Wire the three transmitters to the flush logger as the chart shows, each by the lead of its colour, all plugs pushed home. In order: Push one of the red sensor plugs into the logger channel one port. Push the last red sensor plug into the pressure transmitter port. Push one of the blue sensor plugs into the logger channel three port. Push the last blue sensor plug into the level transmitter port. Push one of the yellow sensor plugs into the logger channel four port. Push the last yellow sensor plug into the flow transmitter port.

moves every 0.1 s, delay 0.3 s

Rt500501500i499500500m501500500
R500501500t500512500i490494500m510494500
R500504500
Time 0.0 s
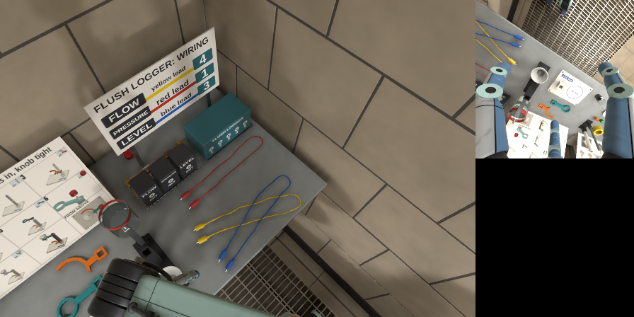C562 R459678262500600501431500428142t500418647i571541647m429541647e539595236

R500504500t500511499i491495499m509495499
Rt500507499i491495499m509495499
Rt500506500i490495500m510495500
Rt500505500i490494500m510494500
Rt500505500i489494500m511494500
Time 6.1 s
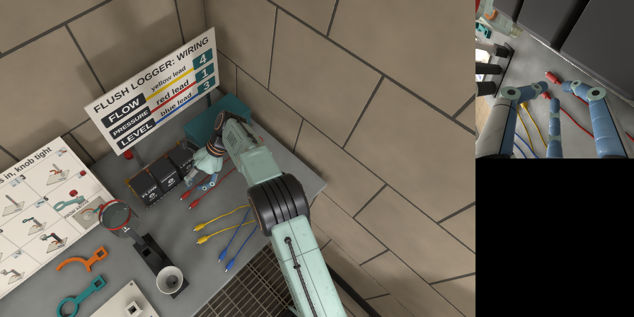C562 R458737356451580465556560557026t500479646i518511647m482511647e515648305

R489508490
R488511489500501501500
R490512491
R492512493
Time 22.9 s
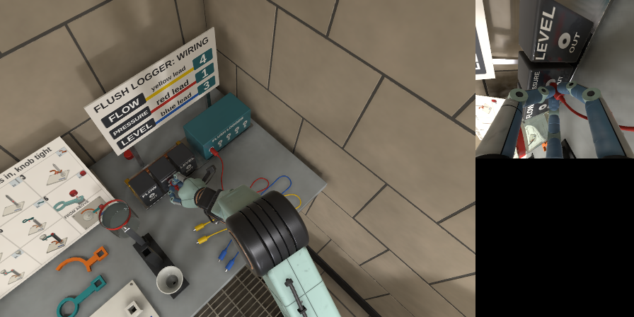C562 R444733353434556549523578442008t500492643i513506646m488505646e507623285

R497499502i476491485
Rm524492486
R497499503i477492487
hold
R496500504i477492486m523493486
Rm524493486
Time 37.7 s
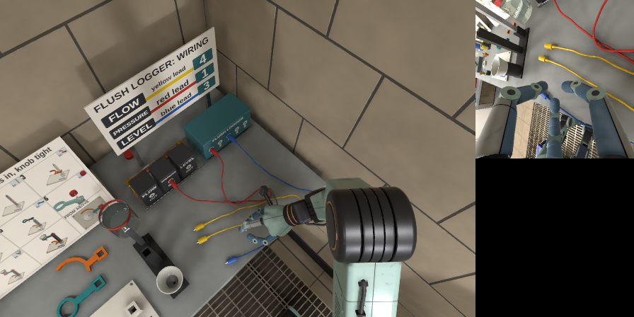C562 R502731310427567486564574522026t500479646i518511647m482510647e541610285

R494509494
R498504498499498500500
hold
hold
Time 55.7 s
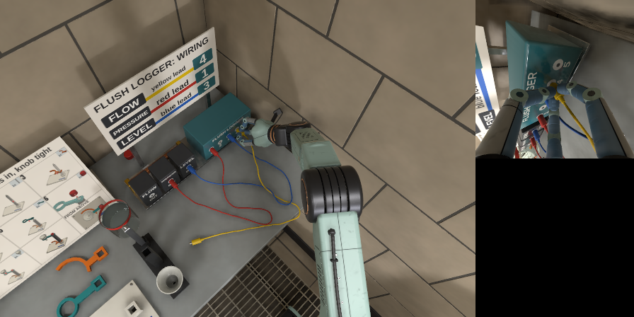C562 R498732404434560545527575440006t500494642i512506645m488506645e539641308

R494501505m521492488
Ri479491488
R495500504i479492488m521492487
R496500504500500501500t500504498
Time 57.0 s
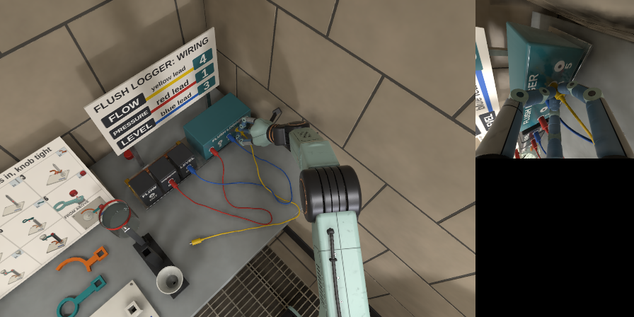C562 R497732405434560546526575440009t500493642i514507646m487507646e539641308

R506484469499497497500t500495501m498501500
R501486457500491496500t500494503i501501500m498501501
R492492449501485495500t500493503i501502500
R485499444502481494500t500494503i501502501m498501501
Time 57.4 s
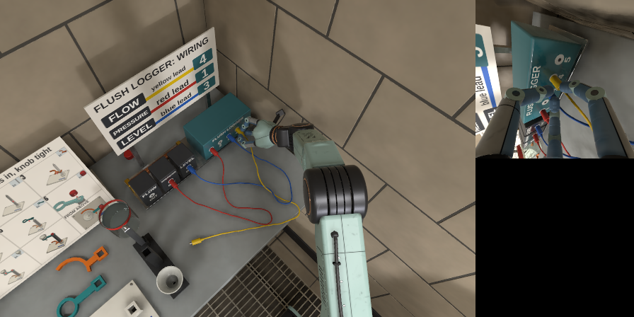C562 R500728398435561546526574439016t500489642i517508646m484509645e540631303

R481503443504478494500t500496502
R480505444505475495500t500497501i501501501m499501501
R480505444505474496500
R480505444506473497500
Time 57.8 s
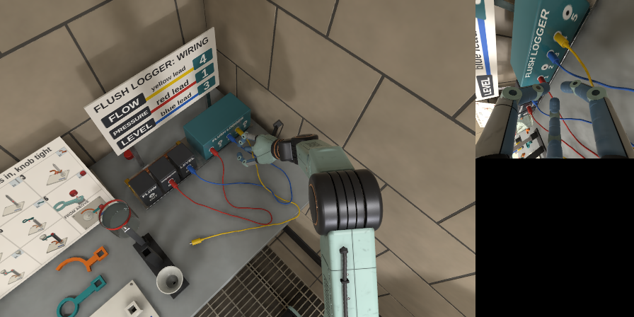C562 R496725375431565533545573449024t500481646i518510646m483510646e538621295

R480505443506473498500
R480505444506473500500
R480506444505473501500
R479507445504474502500
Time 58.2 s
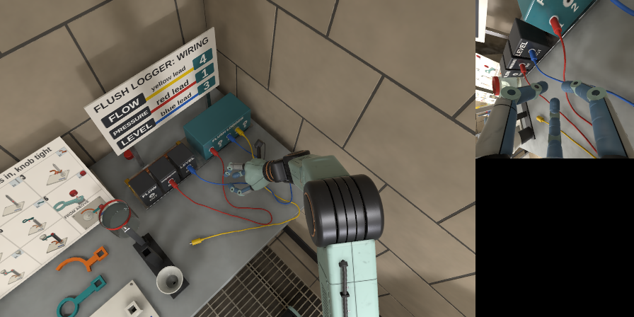C562 R488728350427567512564574478026t500479646i518511647m482511647e534616290

R479510452503477502500
R480513462501481502500
R482515475499486502500
R486514487499491501500
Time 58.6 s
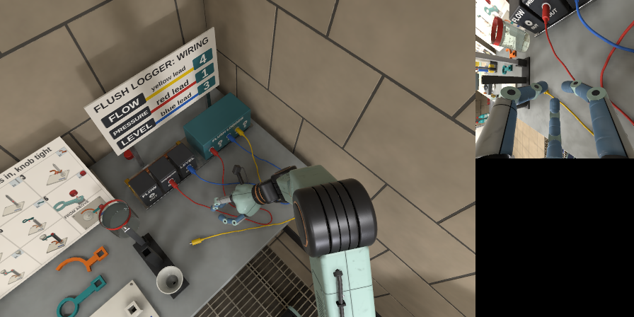C562 R479730325426566489565575509026t500479646i518511647m482511647e529615288

R493509495
R498503499500499501500
hold
hold
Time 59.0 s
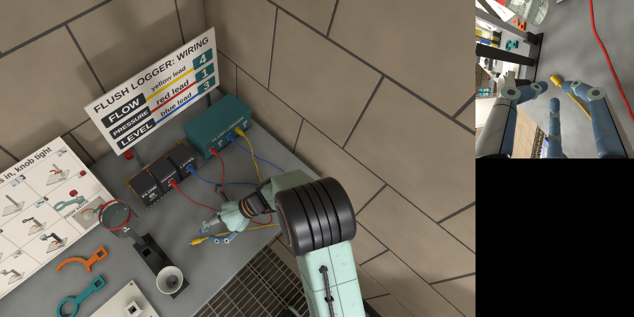C562 R472736316428565476561576521026t500479646i518511647m482511647e524620291

R494504497500499500500
R488508494
R486511493
R488512494501500500500
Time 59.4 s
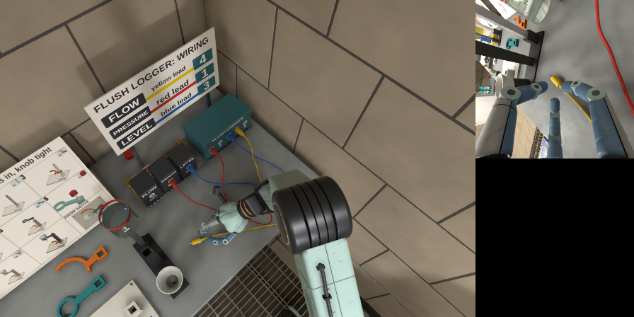C562 R471737315427564475560577521026t500479646i518511647m482511647e523621291

R491512495
R494510497500500499500
R497508499
R498507499499500500500
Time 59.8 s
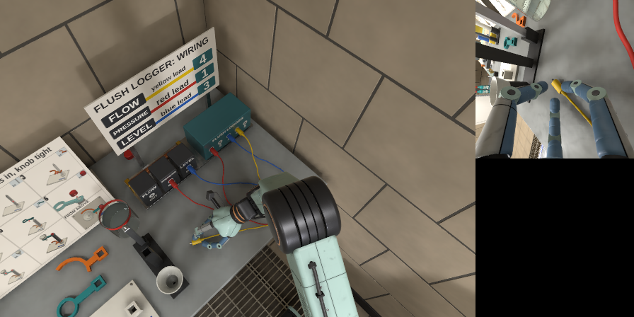C562 R466742313428564475560577522026t500479646i518511647m482511647e519624292

hold
hold
hold
Rt500505500i496500500m504500500
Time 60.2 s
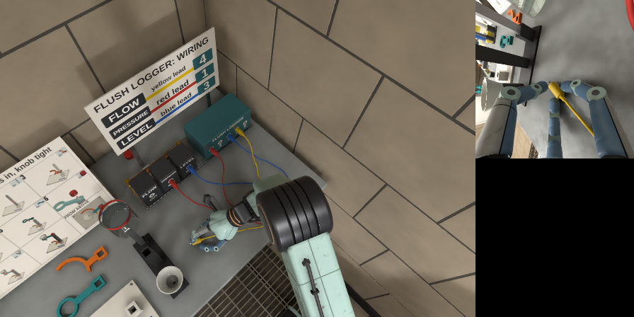C562 R464745312428564474561577521025t500479646i518508646m482509646e518626293

hold
Rt500505500m504499500
Rt500505500i496500500m504499500
Rt500504500i496499501m504499501
Rt500501499i498500499m502500499
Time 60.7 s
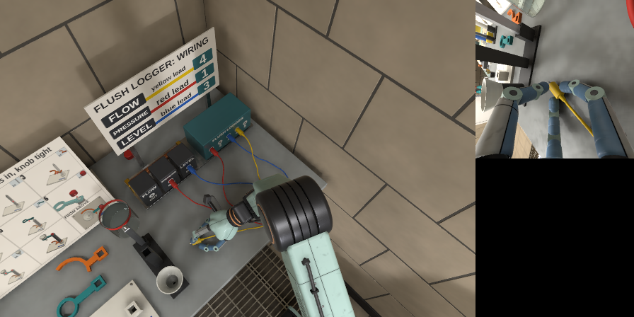C562 R464745312428564474561577521018t500483646i515507646m485507646e518626293

Rt500502498i494498497m506498497
Rt500503497i493498495m508497495
Ri493498496
Rt500502499
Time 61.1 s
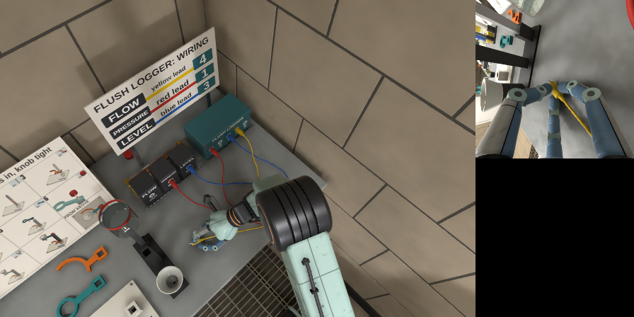C562 R464745312428564474561577521013t500487646i514506646m486506646e518626294

hold
hold
R500496500501500500500
R499489501502500500500
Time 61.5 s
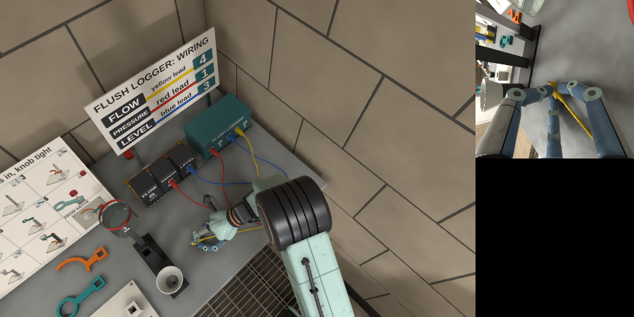C562 R464745312428564474561577521010t500489644i514505645m487505645e518626294

R497482502502502501500
R495479503501506501500
R493479505499512501500
R489482507497517502500
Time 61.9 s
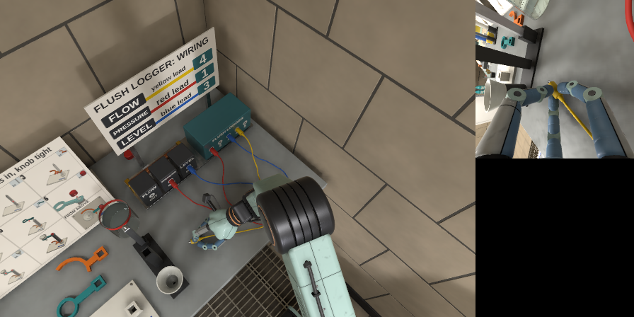C562 R464740313427564477560576522010t500489644i514505645m487505645e519622291

R485485510494522502500
R483490512492524502500m507499497
R481494513491525502500
R481498513491525502500
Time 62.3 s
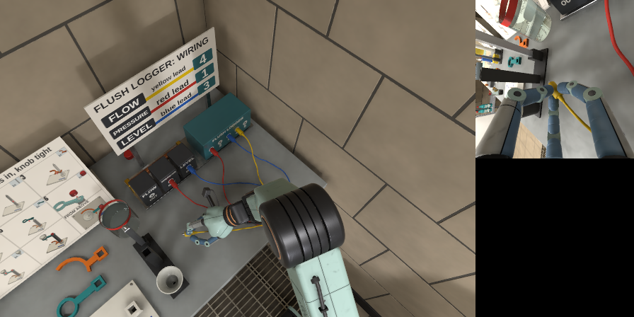C562 R459732316422562492562578503010t500489644i514505645m487505645e519616285

R481499513491525502500
R481500513490525503500
R480501514490525504500
R479503516490524504500
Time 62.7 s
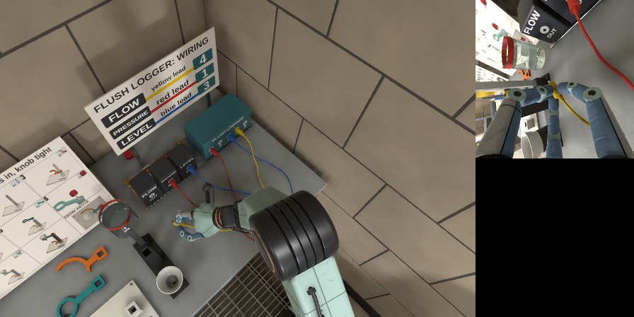C562 R450731323421560513554578469010t500489644i514505645m487505645e514615281

R478503516490523505500
R479504517491521505500
R482505516494515504500
R485505514498508503500
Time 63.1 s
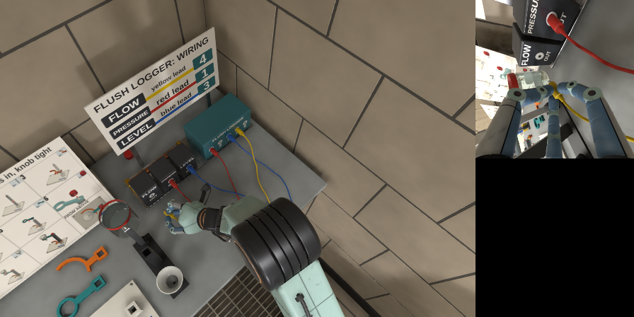C562 R441731330425558532532574441010t500489644i514505645m487505645e508616279

R489504510500504502500i493499497
hold
hold
hold
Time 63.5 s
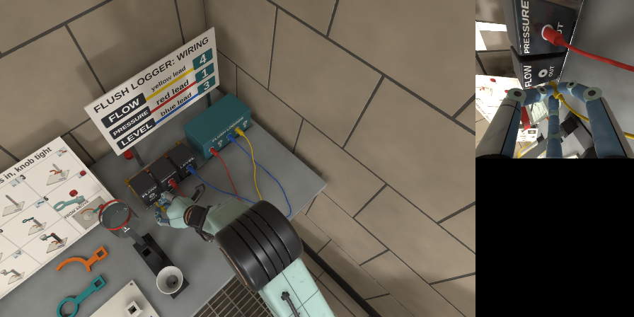C562 R435733336428557540519571433010t500489644i514505645m487505645e503620279

hold
R498500503502500501500t500502499i492498496m508498496
R496500505503501502500t500505498i489496494m511496494
R495500505i488496494m512496494
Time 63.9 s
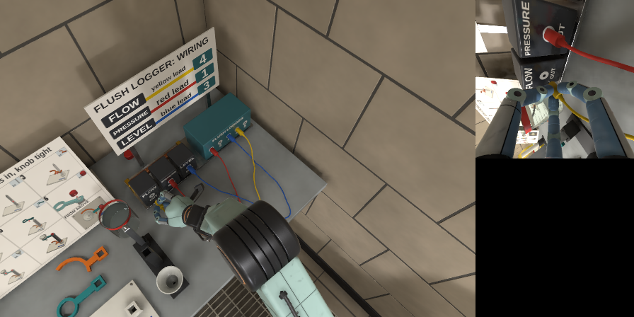C562 R434733336428557540519572433010t500489644i514505645m487505645e503621280

R495500505m512496494
R495500505
R496500505
R496500504
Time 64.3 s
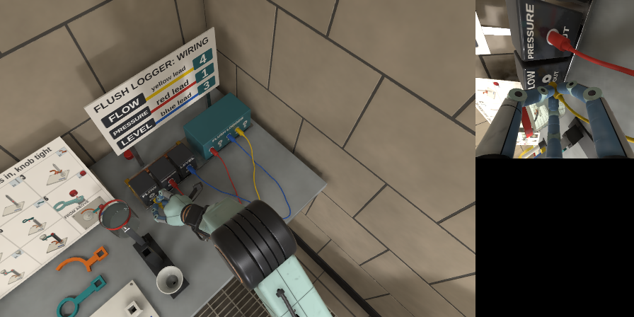C562 R432733339427554542517574435008t500491643i513505645m487505645e502622280

R496500504
R496500503i488496494
Rt500502499
hold
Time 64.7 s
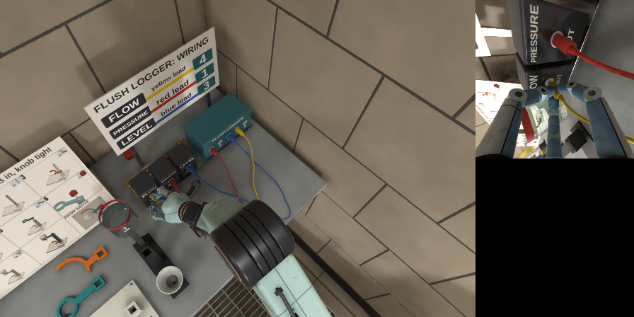C562 R431733340427555542517574434008t500492643i513505645m488505645e501623281

hold
R498500502t500507496i482492490m518492490
Rt500508496i481492489m519492489
Ri480492488m519492488
R498500502t500507496m519492488
R497500503
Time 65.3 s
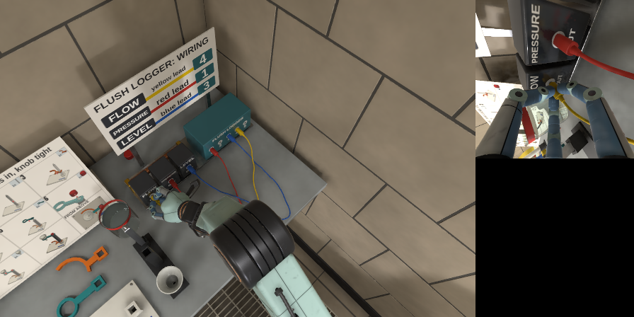C562 R431733340427555542517573434007t500492643i513505645m488505645e501623281

R497499503
R496500503
R496500504m520492488
R496500504
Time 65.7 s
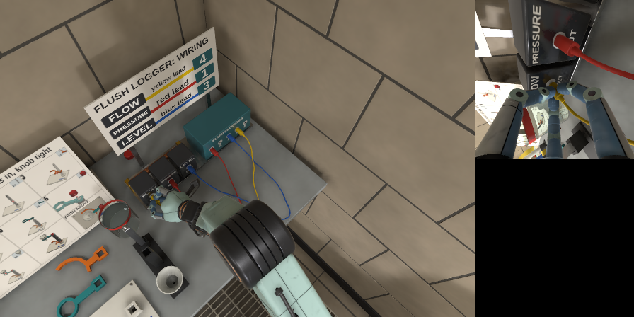C562 R431733341427555542517573434007t500493642i513506644m488505644e501623281

R495500504t500506497
R495500504
R495500505i480492489
R495500505m520492488
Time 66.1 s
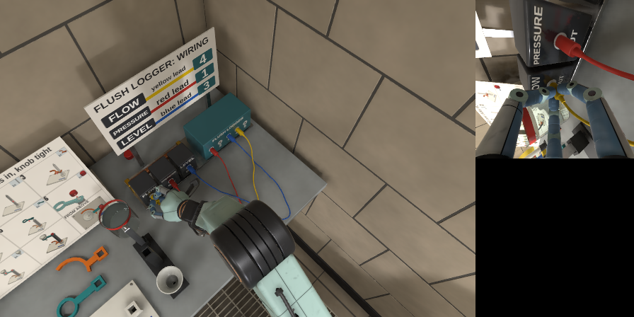C562 R430733341428555542518573434006t500493642i513506644m488505644e501623281

R495501505
Rt500505497
hold
Ri479492488m520492488
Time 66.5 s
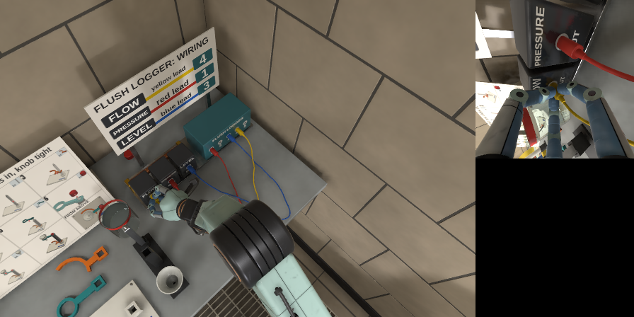C562 R430733342428555542518573434006t500494642i513506644m488506644e501624281

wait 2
R498500501t500502499i489496495m510496495
R501500499t500499500i500499500m501500500
R502499498t500498500i502501500m498501500
R504496496t500496500i503502500m497502500
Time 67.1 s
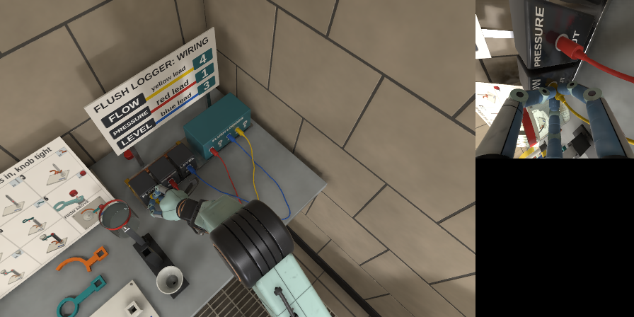C562 R430733342428555542518573434007t500494642i513506645m488506645e501624281

R508491492t500487502i508506500m492506500
R513484487t500485503i509508501m491506501
R518477481499500500500t500487503i506505501m493505501
R522472476499500499500t500493502i502502501
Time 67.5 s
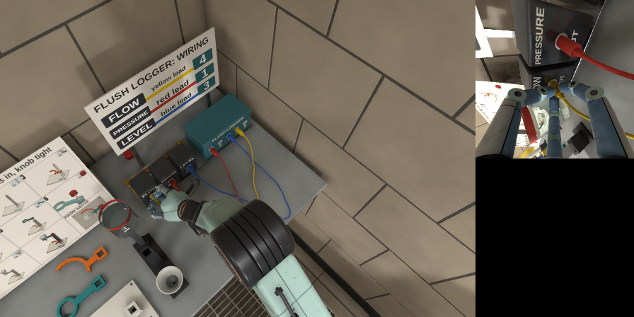C562 R432731340427554542517574435016t500488643i517508645m484508645e502621280

R526469472
R529469470499501499500t500498501m499501501
R528471471499501499500
R523476475
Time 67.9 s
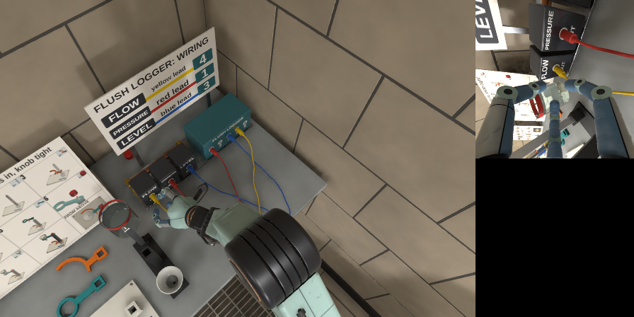C562 R441719330428555542518573434035t500475646i523513646m478513646e510609270

R517483482t500499500
R512488488500501500500
R506494493
hold
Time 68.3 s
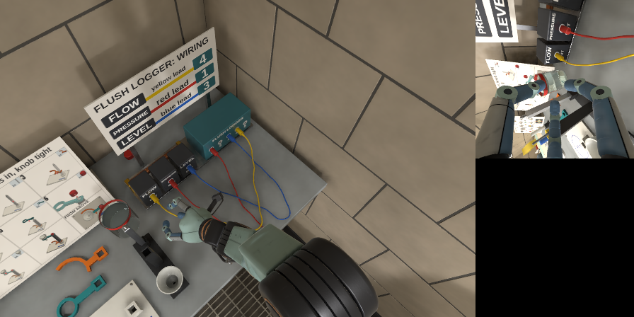C562 R452709319429556542517573434037t500474647i523513646m477513647e520598258

hold
hold
hold
hold
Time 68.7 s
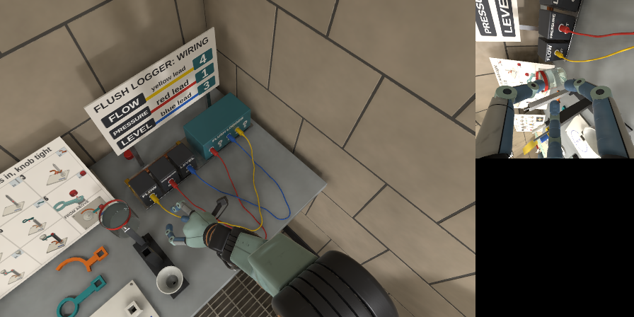C562 R453707317429556543517573433037t500473647i523513646m477513647e522597255

hold
hold
hold
hold
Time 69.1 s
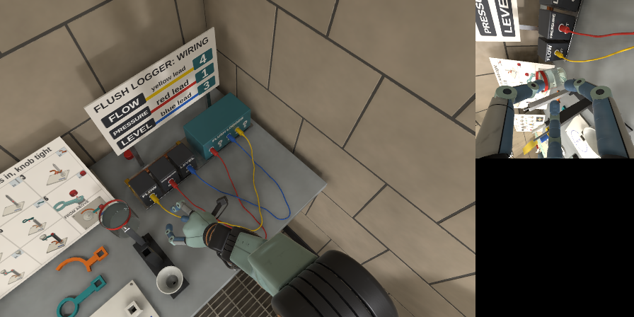C562 R453707317429556543517573433037t500473647i523513646m477513647e522597255

hold
hold
hold
hold
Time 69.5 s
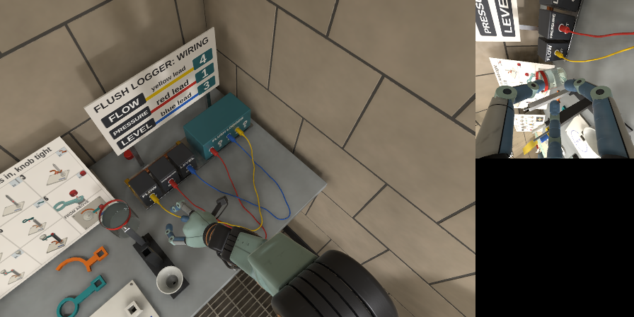C562 R453707317429556543517573433037t500473647i523513646m477513647e522597255

done
